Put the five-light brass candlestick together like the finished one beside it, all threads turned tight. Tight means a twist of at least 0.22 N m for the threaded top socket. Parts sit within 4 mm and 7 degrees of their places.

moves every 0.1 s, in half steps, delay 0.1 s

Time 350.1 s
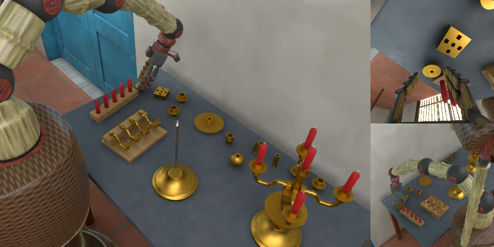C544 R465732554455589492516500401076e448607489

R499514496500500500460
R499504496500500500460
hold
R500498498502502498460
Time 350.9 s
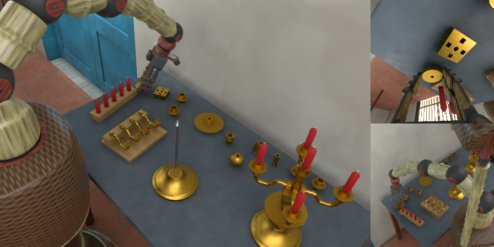C544 R465735554455589492516500401055e448609489

R499496496500500500490
hold
hold
R501470494500502500500
R503446485500504500500
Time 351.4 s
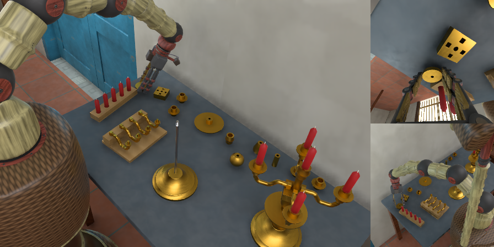C544 R464734554455589492516499401055e448607488

R512430460502514500500
R517432431500522502500
R524434417500528502500
R527440412498530500500
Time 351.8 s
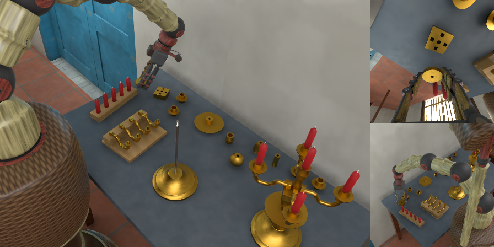C544 R467721544455589499503501400055e449589477

R527444412498530500500
R525446412498530500500
R525444412498530500500
R525444410498530502500
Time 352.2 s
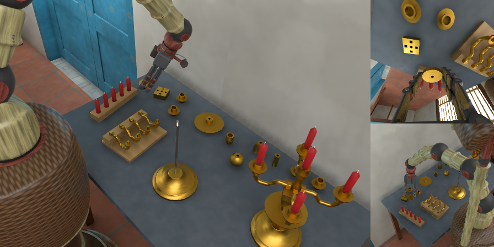C544 R473711527456589509482501402055e450576466

R527444410498530502500
R527444410498530500500
R527442412498530500500
R525444412498530500500
